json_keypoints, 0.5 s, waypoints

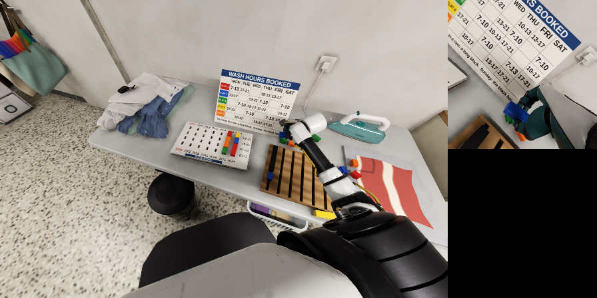R 481 -504 829, 4 -1 -100, 92 -40 4, 19, tips 15 30 124, 24 64 125, 6 63 125, -10 42 56, -22 42 51. Base. Head -17 52. Camera 86 -28 1419, 55 -18 -81, -30 -95 1
{"arm": {"points": [476.4, -502.3, 949.0, 463.6, -496.1, 828.3, 499.2, -511.7, 830.0], "thumb": [15.3, 29.6, 124.1], "index": [23.6, 64.0, 125.1], "middle": [6.0, 63.1, 125.4], "ring": [-10.2, 42.1, 55.9], "little": [-21.9, 41.6, 51.0]}, "base": [0.0, 0.0, 0.000], "head": [-0.302, 0.901]}

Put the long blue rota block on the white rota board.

{"arm": {"points": [529.6, -375.9, 951.1, 527.0, -373.7, 830.6, 550.6, -369.5, 832.5], "thumb": [15.5, 45.7, 119.1], "index": [22.7, 57.0, 123.2], "middle": [5.3, 53.2, 121.3], "ring": [-10.6, 42.4, 55.6], "little": [-21.3, 40.9, 51.7]}, "base": [-0.2, 0.1, 0.000], "head": [-0.300, 0.899]}
